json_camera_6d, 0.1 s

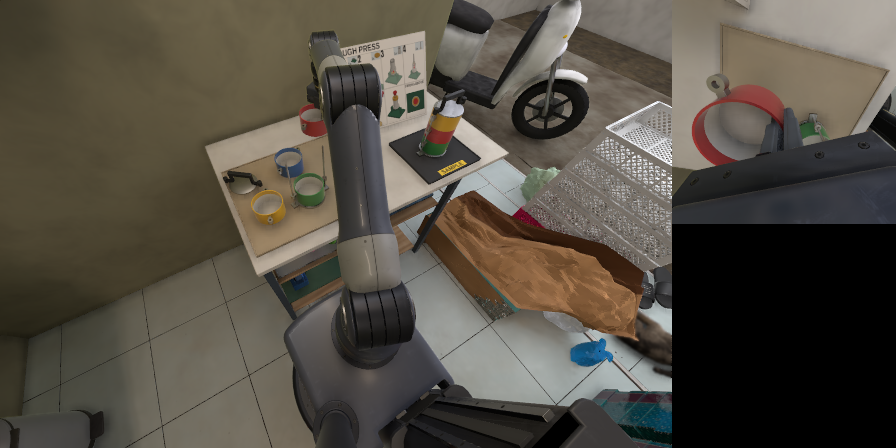R -29 -332 839, 1 54 84, 86 42 -28, 4. Base. Camera 718, 0 -54 -84
{"arm": {"position": [-0.029, -0.332, 0.839], "rotation": [0.510, -0.726, 0.462, 0.860, 0.425, -0.282], "gripper": 0.004}, "base": [0.000, 0.000, 0.000]}

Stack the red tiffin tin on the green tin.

{"arm": {"position": [-0.050, -0.314, 0.797], "rotation": [0.590, -0.681, 0.434, 0.807, 0.492, -0.326], "gripper": 0.000}, "base": [0.000, 0.000, 0.000]}
